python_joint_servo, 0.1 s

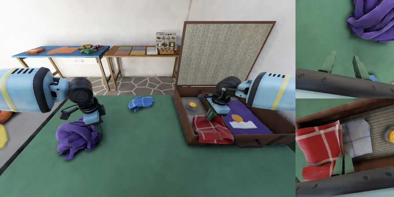R joints 125 52 -119 93 -80 73 -53, 511 -341 933, -3 1 -100, 100 1 -3, 3. L joints 134 46 -121 116 99 -71 -5, 437 225 970, 0 0 -100, 94 35 0, 45. Torso joints 454. Base. Head 0 41. Camera 169 0 1378, 75 0 -66, 0 -100 0
right.servo_j([2.182, 0.913, -2.084, 1.632, -1.399, 1.271, -0.933])
right.gripper.move(0.003)
left.servo_j([2.330, 0.808, -2.109, 2.022, 1.723, -1.241, -0.096])
left.gripper.move(0.045)
torso.move(0.454)
base.move(0.000, 0.000, 0.000)
head.move(-0.001, 0.722)

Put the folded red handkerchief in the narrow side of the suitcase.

right.servo_j([2.138, 0.863, -2.074, 1.536, -1.375, 1.268, -0.980])
right.gripper.move(0.000)
head.move(-0.001, 0.724)
